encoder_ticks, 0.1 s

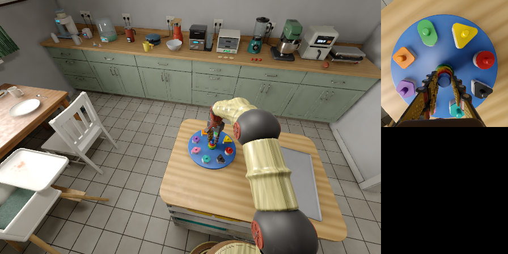R joints -24 38 23 69 -1 50 47, 678 284 93, 1 -1 -100, -38 -92 0, 30. Torso joints 309. Base. Camera 56 222 917, 62 22 -75, 33 -94 0
1776,2479,2311,2828,2039,2614,2580,30,309,0,0,2048

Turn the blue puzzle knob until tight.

1778,2478,2313,2829,2049,2612,2908,20,309,0,0,2048
